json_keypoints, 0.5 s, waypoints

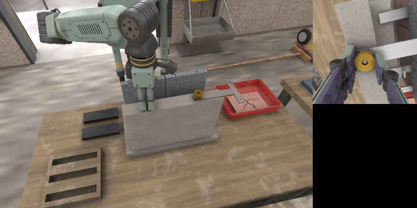R 646 117 285, 0 0 -100, -100 -3 0, 27. Base. Camera 1032 190 711, -66 -8 -75, -8 100 -4
{"arm": {"points": [646.2, 116.7, 404.6, 669.7, 117.3, 284.6, 622.7, 115.7, 284.6]}, "base": [0.0, 0.0, 0.000]}

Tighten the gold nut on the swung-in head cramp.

{"arm": {"points": [646.4, 116.5, 405.2, 651.5, 107.8, 285.2, 641.2, 125.0, 285.2]}, "base": [0.0, -0.2, 0.000]}
